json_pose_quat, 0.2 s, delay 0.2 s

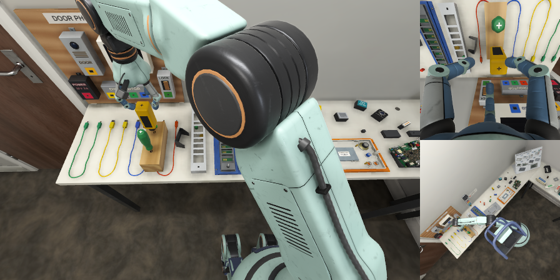R 443 404 258, 0 0 -100, 51 86 0, 62, tips 0 -39 146, 34 20 146, -34 19 146. Base. Camera 43 210 682, 52 -1 -85, -1 -100 0
{"arm": {"position": [0.443, 0.404, 0.258], "rotation": [0.001, 0.263, 0.965, -0.001], "gripper": 0.062, "thumb": [0.000, -0.039, 0.146], "index": [0.034, 0.020, 0.146], "middle": [-0.034, 0.019, 0.146]}, "base": [0.000, 0.000, 0.000]}

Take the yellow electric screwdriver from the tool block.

{"arm": {"position": [0.446, 0.428, 0.258], "rotation": [0.001, 0.260, 0.966, 0.004], "gripper": 0.063, "index": [0.034, 0.019, 0.146], "middle": [-0.033, 0.020, 0.146]}}
